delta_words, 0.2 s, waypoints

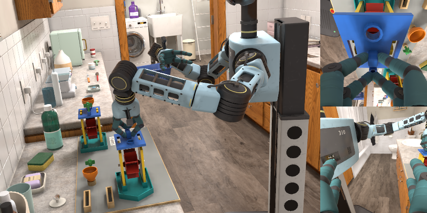R 45 336 1548, 40 7 -91, -92 7 -39, 112, tips 19 -66 131, 19 66 131, -19 66 131, -19 -66 131. L -139 440 1066, -8 91 41, -98 0 -20, 10, tips 19 12 131, 19 -14 131, -19 -7 130, -19 4 131. Camera 644, -2 33 94, 100 8 0

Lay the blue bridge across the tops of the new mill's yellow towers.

R right 0 tipaway 0 L left 1 down 8 tipaway 0 close 10t500488495i500519491m500517491r500481489
